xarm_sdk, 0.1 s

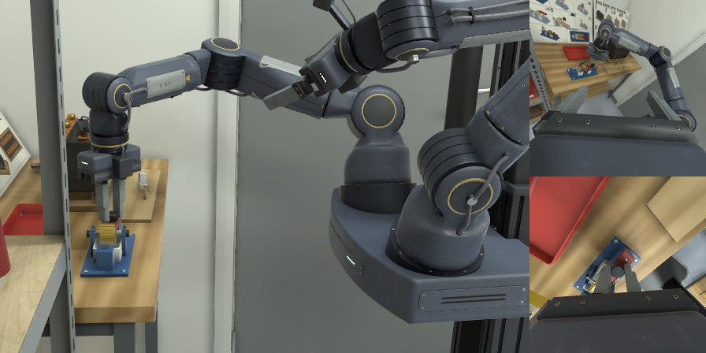R 599 -85 66, 0 1 -100, -75 -66 -1, 24. L 318 144 354, 47 -76 -45, -66 -64 40, 110. Base. Camera 569 1213 551, -18 -93 -30, -98 18 3
right.set_servo_cartesian([599.3, -85.2, 66.0, -179.7, 0.1, -48.3])
right.set_gripper_position(183)
left.set_servo_cartesian([318.0, 143.8, 353.8, 138.6, -52.9, -10.6])
left.set_gripper_position(850)
base.move(0.0, 0.0, 0.0)

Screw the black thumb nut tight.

right.set_servo_cartesian([598.9, -86.1, 66.3, -179.7, -0.2, -76.6])
right.set_gripper_position(107)
left.set_servo_cartesian([318.1, 143.6, 353.8, 138.7, -52.9, -10.6])
base.move(0.1, 0.0, 0.0)
